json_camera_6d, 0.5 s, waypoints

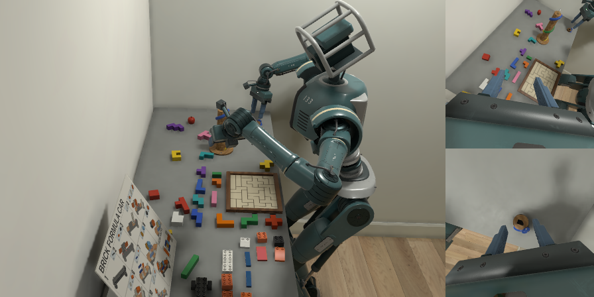R 161 -166 2444, -18 89 41, -53 -44 73, 53. L -4 -23 1694, -26 27 93, 94 -14 30, 62. Base. Camera 1135, 3 -86 -50
{"right": {"position": [0.161, -0.166, 2.444], "rotation": [-0.831, 0.086, -0.549, -0.526, -0.440, 0.728], "gripper": 0.053}, "left": {"position": [-0.004, -0.023, 1.694], "rotation": [-0.208, -0.953, 0.222, 0.944, -0.136, 0.300], "gripper": 0.062}, "base": [0.000, 0.000, 0.000]}

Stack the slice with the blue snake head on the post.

{"right": {"position": [0.159, -0.127, 2.466], "rotation": [-0.819, 0.097, -0.566, -0.546, -0.434, 0.716], "gripper": 0.053}, "left": {"position": [-0.004, -0.023, 1.694], "rotation": [-0.208, -0.953, 0.222, 0.944, -0.136, 0.300], "gripper": 0.062}, "base": [0.000, 0.000, 0.000]}
